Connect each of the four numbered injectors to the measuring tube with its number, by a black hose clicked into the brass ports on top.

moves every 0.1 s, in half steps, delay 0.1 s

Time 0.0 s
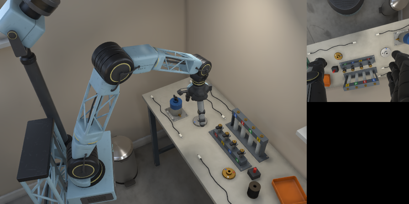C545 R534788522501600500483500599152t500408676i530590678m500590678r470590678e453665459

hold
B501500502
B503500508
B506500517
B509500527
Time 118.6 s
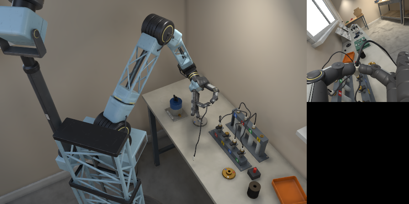C545 R554805544540528413415548476005t500483657i530603673m500511659r470594677e489688549

R543600469470482523500e563588544
R557610474465474531500e568600542
R574610482466468533500
R587602492467464535500
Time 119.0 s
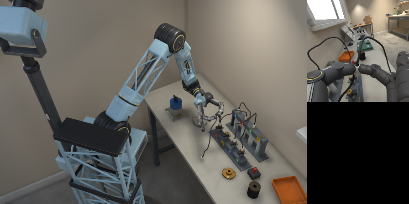C545 R564826538548516414413524457005t500483657i530603673m500511659r470594677e502706558

R582588503475470526500
R568576512486480517500
R541548512495488509500
hold
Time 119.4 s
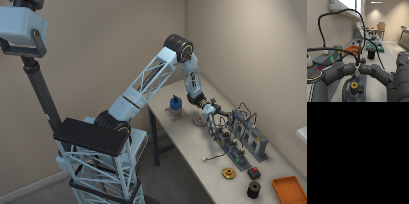C545 R579843539559511420420502441005t500483657i530603674m500511659r470594677e512725564

hold
hold
hold
R501500501
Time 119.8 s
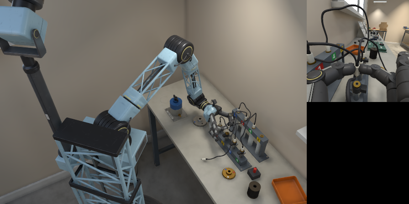C545 R580844539561512421421501439005t500483657i530603674m500511659r470594677e513727565

hold
R493492499501502499500
R473466494504504496500
R449438490510510490500
R422416492519522480500
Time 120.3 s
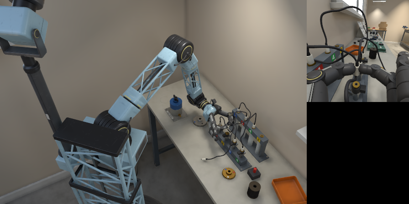C545 R578842539560512421420503440005t500483657i530603674m500511659r470594677e511724564

R414410501527532471500t500517490m500473482e458414471
R431416509528530474500
R455434510522522480500
R479464505511512488500
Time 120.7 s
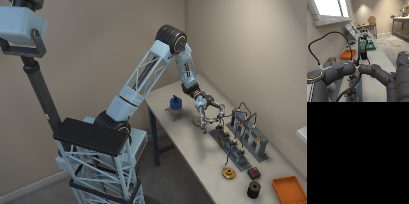C545 R563825538549517414414525456005t500483657i530603674m500511659r470594677e503707559

hold
R500500500
hold
hold
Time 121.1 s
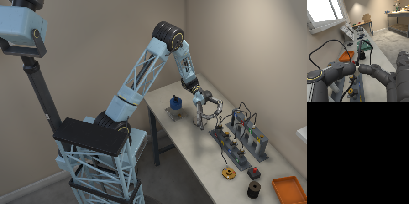C545 R560820539545519413413532462005t500483657i530603674m500511660r470594677e500703557

hold
hold
hold
hold
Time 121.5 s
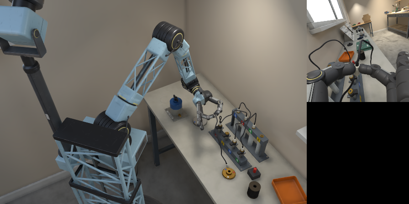C545 R560820539545519413413532462005t500483657i530603674m500511660r470594677e500703557

R478492515506506500500
R454486528511512500500
R439480536517516500500
R439482533517516500500
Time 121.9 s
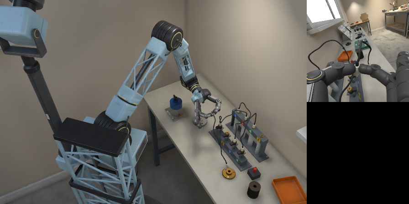C545 R556819542542522412412533466005t500483657i530603674m500511660r470594677e498701557

R443482531516514501500
R443486531514514500500
R446492531514512500500e486484492
R453498530511510500500
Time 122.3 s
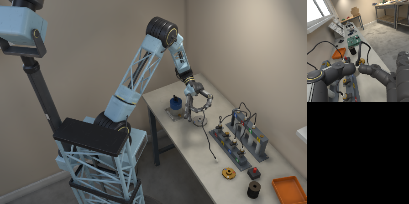C545 R543816548533532411409537479005t500483657i530603674m500511660r470594677e493695555

R460504525511508500500
R462508522510506498500
R471520514508506497500
R483530506510504495500
